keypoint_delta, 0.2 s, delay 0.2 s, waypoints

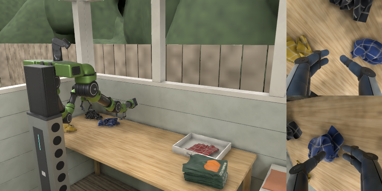R -256 776 2215, -41 89 21, 79 47 -41, 39, tips 0 -29 145, 12 28 147, -12 27 146. L -577 697 2237, 0 100 0, 99 0 13, 26, tips 0 22 145, 12 -21 147, -12 -21 147. Base. Camera 1659, -1 25 97, 100 2 0

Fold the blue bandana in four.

R494503498511503510499499506t500504499i500497499m500498500 L500501500495500500504500501t500500500i500500500m500500500 B500501500
